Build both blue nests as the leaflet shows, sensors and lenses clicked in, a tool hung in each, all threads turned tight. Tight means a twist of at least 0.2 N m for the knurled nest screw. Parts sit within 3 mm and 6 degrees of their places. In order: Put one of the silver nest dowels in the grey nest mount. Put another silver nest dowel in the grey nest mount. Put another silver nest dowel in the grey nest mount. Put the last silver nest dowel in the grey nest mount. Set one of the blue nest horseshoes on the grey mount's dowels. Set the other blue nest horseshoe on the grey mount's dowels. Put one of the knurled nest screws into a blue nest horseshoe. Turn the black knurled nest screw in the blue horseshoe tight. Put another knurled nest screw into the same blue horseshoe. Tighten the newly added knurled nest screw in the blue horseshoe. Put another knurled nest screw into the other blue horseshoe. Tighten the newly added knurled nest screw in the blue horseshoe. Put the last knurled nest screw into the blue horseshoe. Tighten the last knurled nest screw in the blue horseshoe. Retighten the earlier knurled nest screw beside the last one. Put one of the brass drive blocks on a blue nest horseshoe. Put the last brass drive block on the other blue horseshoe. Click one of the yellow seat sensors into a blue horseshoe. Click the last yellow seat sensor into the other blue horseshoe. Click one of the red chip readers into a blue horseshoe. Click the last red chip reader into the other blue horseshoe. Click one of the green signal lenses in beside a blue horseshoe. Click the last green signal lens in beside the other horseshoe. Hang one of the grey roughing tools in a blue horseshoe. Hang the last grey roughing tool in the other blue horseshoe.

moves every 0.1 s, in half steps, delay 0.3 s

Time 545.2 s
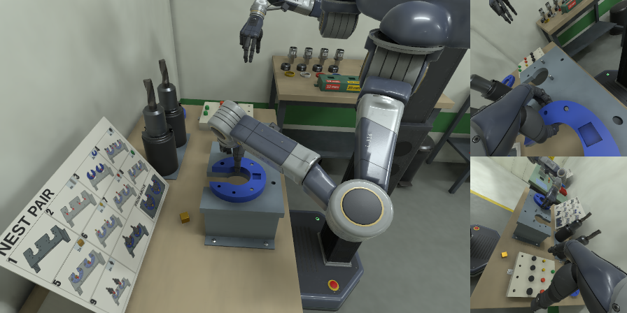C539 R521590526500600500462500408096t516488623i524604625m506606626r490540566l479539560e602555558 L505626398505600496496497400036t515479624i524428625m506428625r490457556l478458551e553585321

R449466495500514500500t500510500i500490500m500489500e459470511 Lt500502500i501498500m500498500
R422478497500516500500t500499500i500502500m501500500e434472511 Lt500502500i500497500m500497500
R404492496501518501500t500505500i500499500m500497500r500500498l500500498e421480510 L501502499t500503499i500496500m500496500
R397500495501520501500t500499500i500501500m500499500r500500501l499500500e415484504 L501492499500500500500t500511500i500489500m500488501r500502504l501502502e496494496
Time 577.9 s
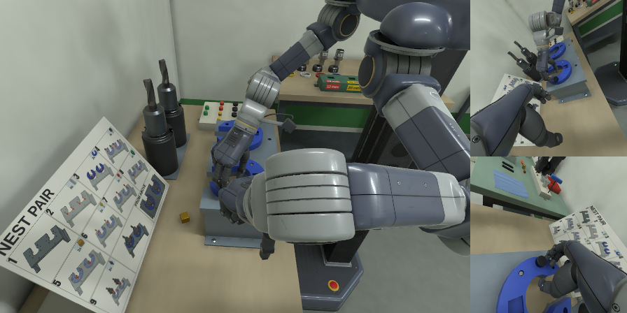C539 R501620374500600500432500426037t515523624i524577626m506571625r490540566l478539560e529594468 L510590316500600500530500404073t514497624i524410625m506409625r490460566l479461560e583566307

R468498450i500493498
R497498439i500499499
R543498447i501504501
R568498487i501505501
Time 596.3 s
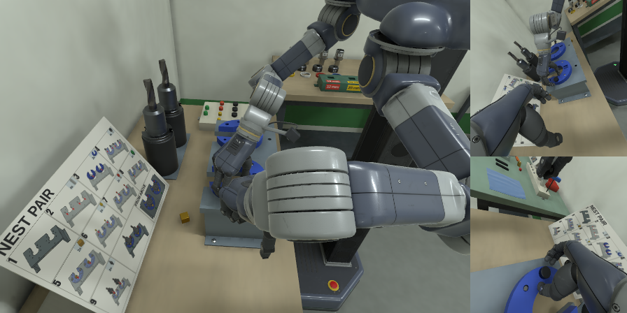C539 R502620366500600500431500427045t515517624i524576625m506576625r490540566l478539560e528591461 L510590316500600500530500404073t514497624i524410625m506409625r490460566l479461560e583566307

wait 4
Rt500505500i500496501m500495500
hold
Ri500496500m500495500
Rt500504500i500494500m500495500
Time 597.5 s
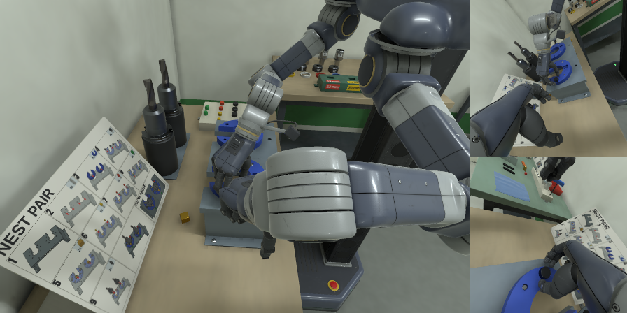C539 R502620367500600500433500426031t515523624i524569626m506569625r490540566l478539560e528591462 L510590316500600500530500404073t514497624i524410625m506409625r490460566l479461560e583566307

Rt500504500i500494500m500495500
Rt500501500i500494500m500494500
Ri500498500m500499500
Rt501515496i498493497m500493496r500500499l501501499
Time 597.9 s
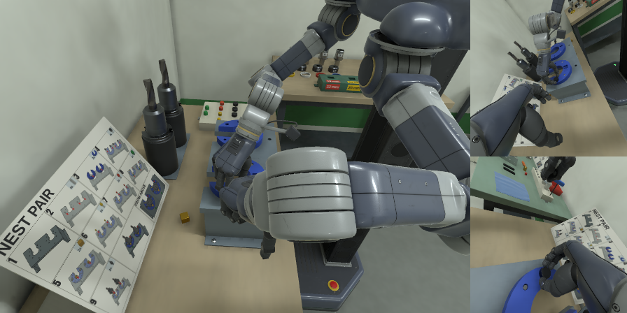C539 R502620366500600500433500426022t515526624i524562626m506563626r490540566l478539560e528591462 L510590316500600500530500404073t514497624i524410625m506409625r490460566l479461560e583566307

R503500503t503530489i497487494m499487493r500500497l501500497
Rt504539482i497481491m499481490
Rt504537483i497482492m499482491r500500497l501500497
Ri496482493m499481491r500500497l501500497
hold
Rr500500497l500500498
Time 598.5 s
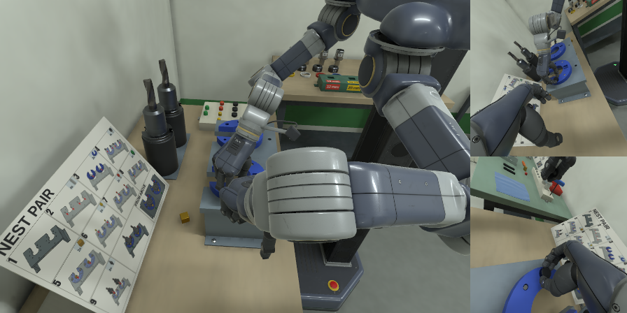C539 R503620367500600500433500426017t516529624i525559625m506562625r490540563l479539557e528591462 L511590316500600500530500404073t514497624i524410625m506409625r490460566l479461560e583566307

hold
Ri498481492r500501497l500501498
R499498504500504500500
R500498503500508500500
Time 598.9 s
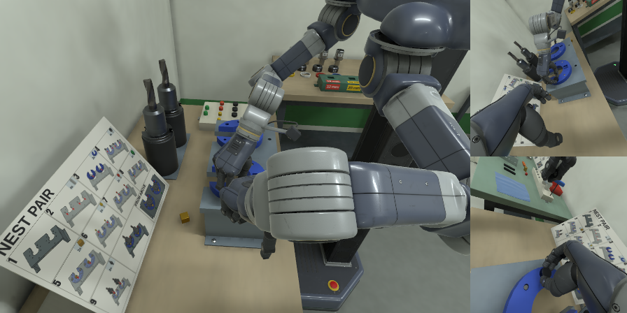C539 R503620366500600500433500426017t515529624i522560625m505562625r490540560l479539554e528591462 L511590316500600500530500404073t514497624i524410625m506409625r490460566l479461560e583566307

R500498503500512500500t505536483r500501498l500501499
R500498503500518500500
R500498503500522500500
R499498504500522500500r499501499l500501499
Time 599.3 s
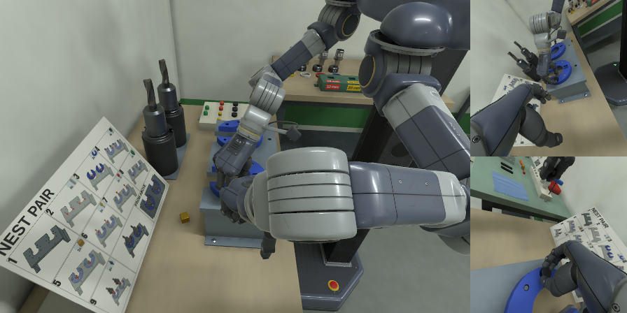C539 R503620366500600500429500429017t514529624i523559625m505562625r490541558l479540552e529591461 L511590316500600500530500404073t514497624i524410625m506409625r490460566l479461560e583566307

R499498504500520500500e500490486
R499498504501516501500
R499498504501512501500
Rt510537483i498484493m500480490r500501500
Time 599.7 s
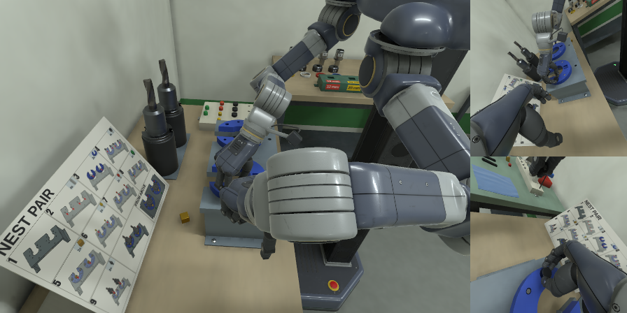C539 R503620366500600499419500441016t511529624i523558625m505563626r490542556l478542551e529590459 L511590316500600500530500404073t514497624i524410625m506409625r490460566l479461560e583566307

hold
hold
Rt510537483m495479489
hold
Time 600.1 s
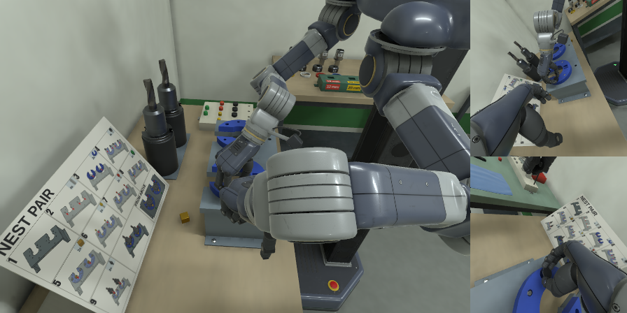C539 R503620366499600500417499445016t512529624i525558625m510563625r490543556l478542551e530590458 L510590316500600500530500404073t514497624i524410625m506409625r490460566l479461560e583566307

R500498503500504500500
R500498503500508500500t511537483i495483493m504485493
R499498501500512500500
R500498500500514500500i494482492
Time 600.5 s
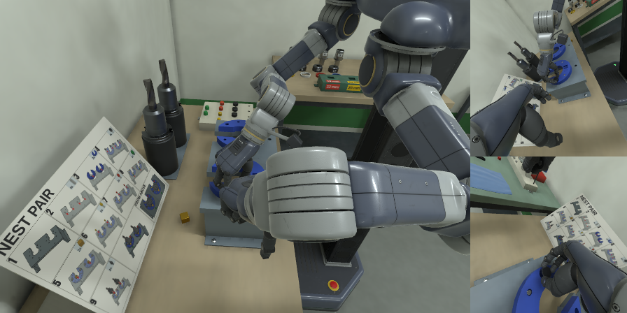C539 R503620367500600500416500446014t512530624i526558625m500558624r490543556l478542551e530590458 L511590316500600500530500404073t514497624i524410625m506409625r490460566l479461560e583566307

R500498500500514500500
R500498500500514500500i494481491m502483491
R501498501500516500500
R501498501500516500500
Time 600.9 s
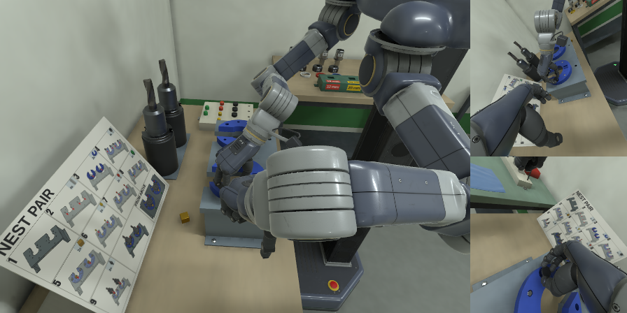C539 R503620367500600500412500453015t512530624i525559625m503560625r490543556l478542551e530589456 L511590316500600500530500404073t514497624i524410625m506409625r490460566l479461560e583566307

R501498501500514500500
R501498501500514500500
R501498501500514500500t513537483i493480491
R501498501500514500500
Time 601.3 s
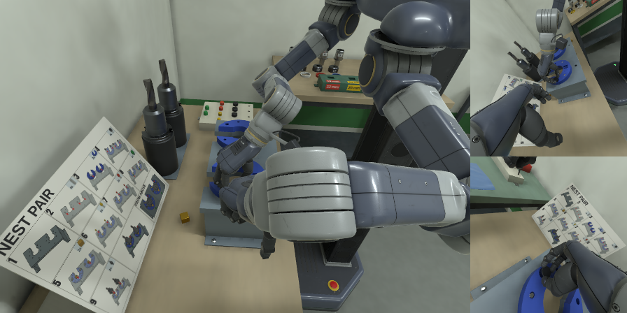C539 R503620367500600500408500462014t511530623i527558625m502559624r490543556l478542551e531589454 L510590316500600500530500404073t514497624i524410625m506409625r490460566l479461560e583566307

R501498501500516500500
R501498501500516500500t515537482i500477490m504485492
R504498501500514500500
R503498500500514500500
